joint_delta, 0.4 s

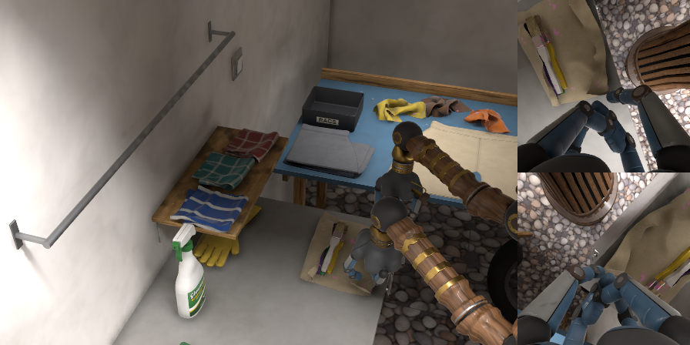R joints -106 27 143 119 -7 -104 -39, 377 -278 960, 0 20 -98, 100 -1 0, 0, tips 0 -10 178, -25 0 113, 0 9 177, 14 0 153. L joints -59 -16 21 120 14 -91 66, 395 -17 1000, 10 -27 -96, -91 -41 2, 35, tips 0 20 175, -25 0 113, 0 -34 178, 16 0 150. Torso joints 666. Base. Camera 279 1205 2206, 27 -76 -59, -95 -32 -1

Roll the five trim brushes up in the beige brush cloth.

Rt500509494i499500500m500497499r502500498 L495555524470496433430499t500501500i499500501m500501500r503500497
